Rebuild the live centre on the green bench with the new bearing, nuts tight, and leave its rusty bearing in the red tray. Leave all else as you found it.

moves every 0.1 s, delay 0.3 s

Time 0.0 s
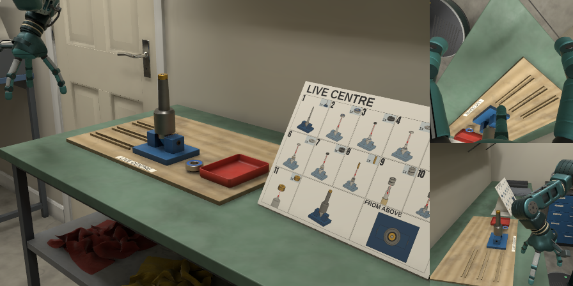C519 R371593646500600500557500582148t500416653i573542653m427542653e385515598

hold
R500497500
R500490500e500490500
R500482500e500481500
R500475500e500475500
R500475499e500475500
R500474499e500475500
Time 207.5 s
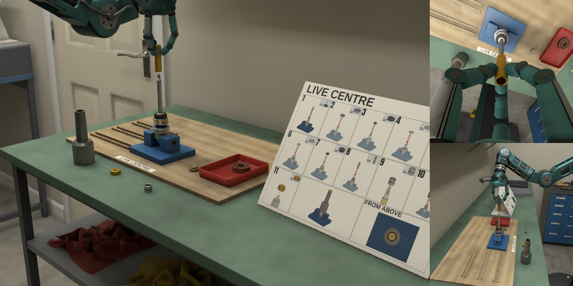C519 R462563625500600500559500419011t500486652i512507652m488507652e435534565

R500513500
R500515500
R500517500
R499522499
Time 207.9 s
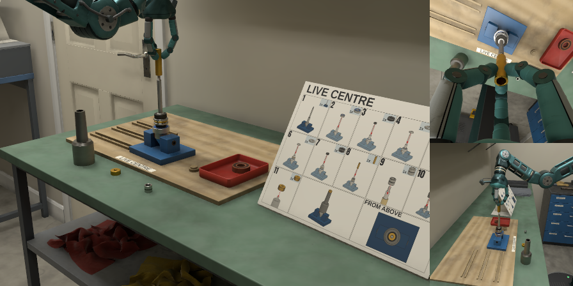C519 R462567625500600500559500419011t500486652i512507652m488507652e434536564

R499528499
R500532500
R500533500
R500530500
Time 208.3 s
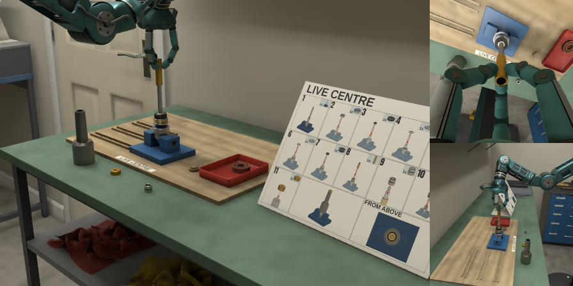C519 R462575625500600500559500419011t500486652i512507652m488507652e433539562

R500526499
R500518500
R500511500
hold
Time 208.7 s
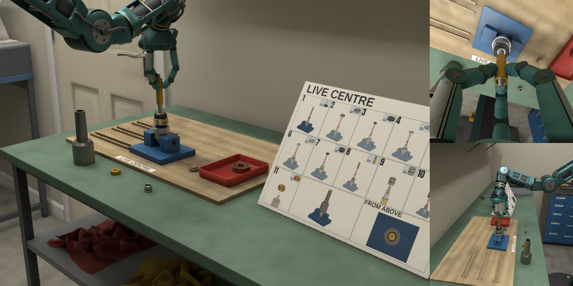C519 R462588625500600500559500419011t500486652i512507652m488507652e431542560

hold
R500502500t500515492i480488487m519489488
Rt500505498i493496497m507496497
Rt500499500i501500500m499500500
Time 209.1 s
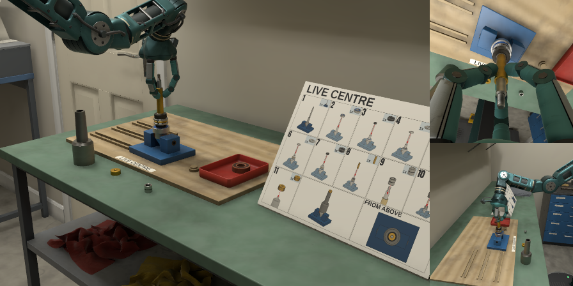C519 R462592625500600500559500419011t500486652i512507652m488507652e431542560

Rt500499500
Rt500498500i501501500m499501500
Rt500498499i501501499m498501499
Rt500495499i505503499m495503499
Rt500492500i508505500m492505500
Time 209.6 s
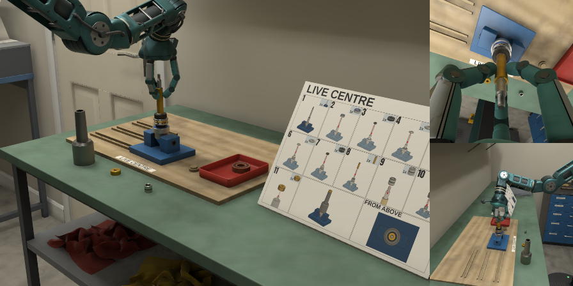C519 R462592625500600500559500419016t500483652i514508653m487508653e431542560

Rt500494501
Ri504502501m496502501
R500499500
R500494500
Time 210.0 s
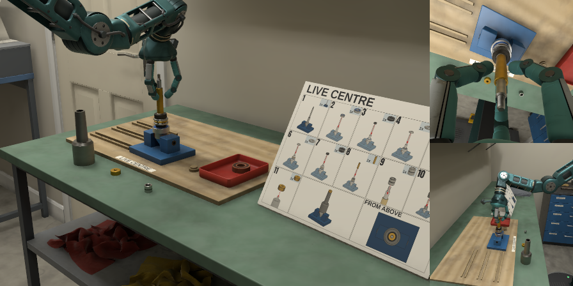C519 R462592625500600500559500419031t500476652i521512653m480512652e431542560

R500487500
R500477500
R500469500
R500468500
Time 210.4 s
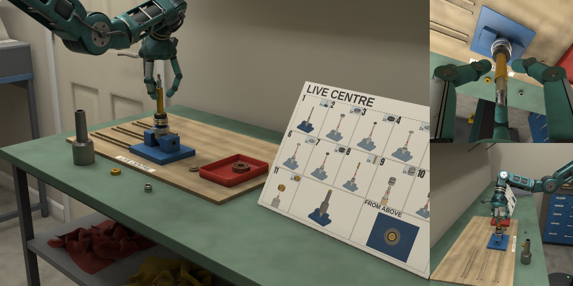C519 R462590625500600500559500419033t500475653i522513653m479512653e431542560

R500472499500501500500
R497478493
R495483487500502500500
R492492476500504501500
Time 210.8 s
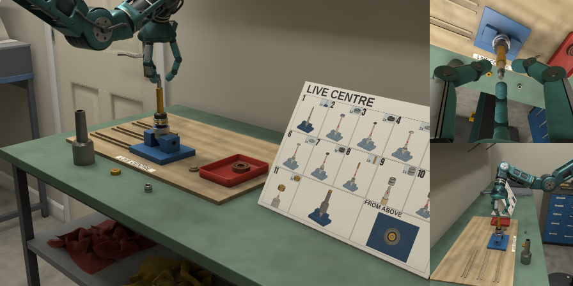C519 R462577625500600500559500419033t500475653i522513653m479512653e432540562

R491501468500506501500
R492517462
R495531461499501500500
R498542461499499500500
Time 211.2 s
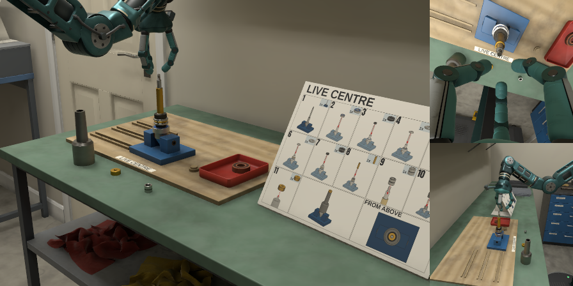C519 R459573616500600501554501416033t500475653i522513653m479512653e430546556

R499545463499497500500
R500546463499496500500
R501545462499496500500
R501544461500496500500
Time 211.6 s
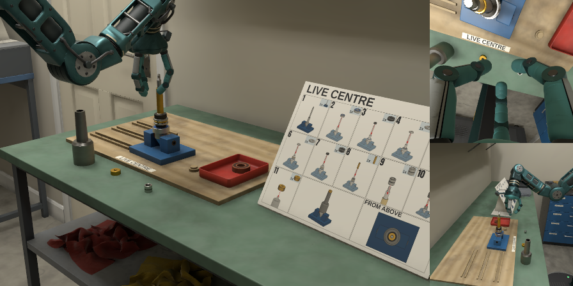C519 R457589600500600500555500416033t500475653i522513653m479512653e424558543

R501544460500497500500
R501544460500497500500
R501543461
R501540465
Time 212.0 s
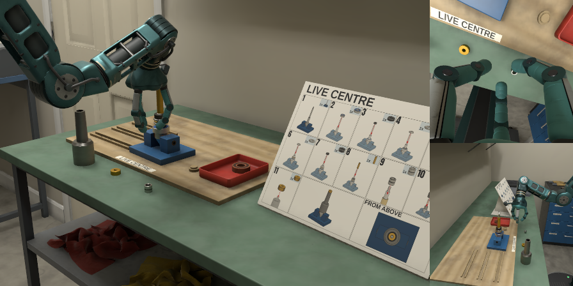C519 R458607584500600500559501420033t500475653i522513653m479512653e418566531

R501536470
R500526480499502500500
R500516488499503500500
R500507495
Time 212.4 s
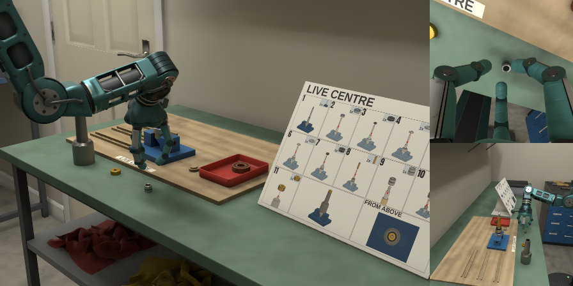C519 R458624569499600501561501421033t500475653i522513653m479512653e412569522

hold
hold
hold
R500504500
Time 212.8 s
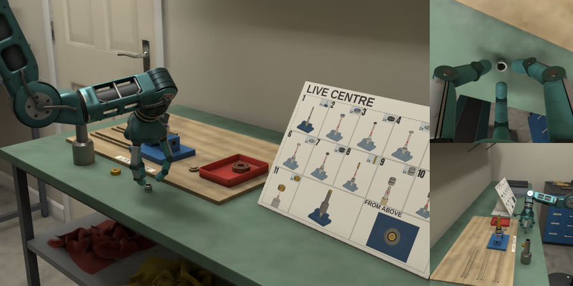C519 R458628566499600500559500419033t500475653i522513653m479512653e411570520

R500509500
R500512500
R501513500
R500511500
R500507500
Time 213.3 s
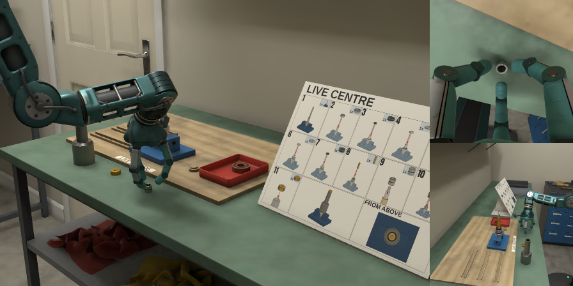C519 R458631566499600500559500419033t500475653i522513653m479512653e411570520

R500503500
hold
hold
Rt500503500i497498500m503498500
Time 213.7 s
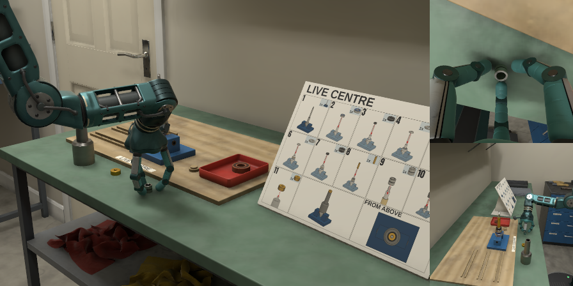C519 R458635566499600500559500419033t500475653i522513653m479512653e412570521

Rt500505500i495497500m505497500
Rt500505500i495497500
Rt500505500i494497500m505497500
Rt500505500i494497500m505497500
Rt500505500i494497500m505497500
